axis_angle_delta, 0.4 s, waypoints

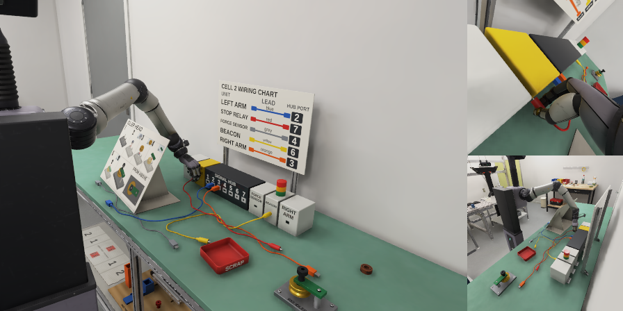R 236 -629 45, 5 -15 -99, -93 -37 1, 9, tips 11 27 104, 14 49 105, 4 48 106, -10 42 101. Base. Camera -904 -37 585, 78 -54 -32, -56 -83 4

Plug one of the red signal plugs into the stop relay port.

position: 0.3 -1.1 0.1; rotation: -0.71 -0.64 0.30 0.2; gripper: 0.0; thumb: 0.5 3.0 -1.3; index: 0.3 -1.7 -0.7; middle: 0.1 -1.1 -0.5; ring: 0.1 -0.2 -0.1
base: 0.0 0.0 0.0
